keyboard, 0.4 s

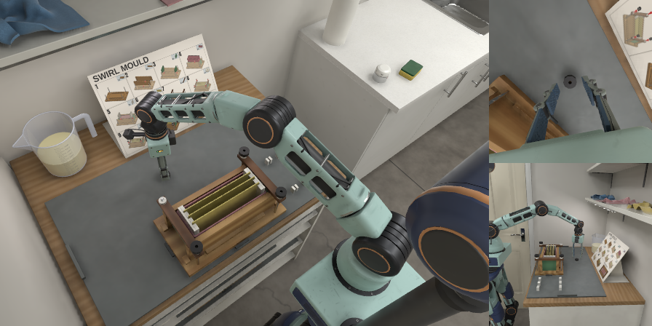R -192 986 662, 0 100 1, -27 -1 96, 56. Base. Camera 1052, 6 82 57, 100 -8 0

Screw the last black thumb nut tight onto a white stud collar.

> d1 f24 s1 q2
